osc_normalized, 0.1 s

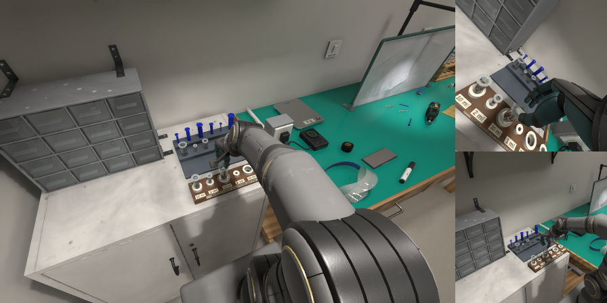R 411 -39 113, 1 0 -100, 100 -1 1, 20, tips 13 23 105, 20 56 106, 6 56 106. Base. Head -24 46. Camera 13 126 603, 63 -28 -72, -41 -91 0

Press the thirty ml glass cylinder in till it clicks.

[0.001, 0.000, 0.003, 0.000, 0.000, 0.000, 0.51, 0.000, 0.000, 0.000, 0.000, -0.010, 0.002, 0.002, -0.012, 0.003, 0.000, 0.000, 0.000, 0.000, 0.000]
